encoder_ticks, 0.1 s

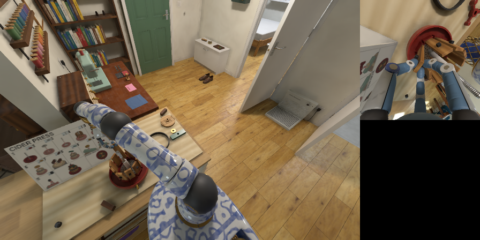R joints -24 65 -6 49 5 88 -163, 557 207 171, -35 -13 -93, -94 -2 35, 10, tips 0 -13 147, 10 8 146, -10 8 146. Torso joints 594. Base. Camera 6 108 855, 55 -36 -75, -55 -83 0
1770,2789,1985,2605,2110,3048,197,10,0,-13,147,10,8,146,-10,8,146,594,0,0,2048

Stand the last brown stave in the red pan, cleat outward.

1757,2700,1981,2764,2108,2919,206,0,0,1,139,9,-1,143,-7,-1,143,594,0,0,2048
